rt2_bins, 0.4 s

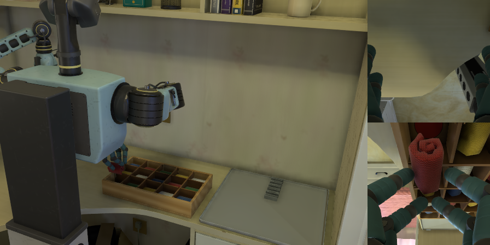R 297 12 129, 0 -42 -91, 100 1 0, 32, tips 19 -23 131, 19 25 131, -19 11 127, -19 -9 128. L 311 342 394, 0 0 -100, 0 -100 0, 112, tips 19 66 131, 19 -66 131, -19 -66 131, -19 66 131. Base. Camera -772 -703 808, 86 36 -37, 40 -92 3

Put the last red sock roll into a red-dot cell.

0 128 128 121 128 128 128 215 128 128 128 128 128 128 128 128 128 128 128 128 128 128 128 128 128 128 0 128 128 128 128 128 128 128 128 128 128 128 128 128 128 128
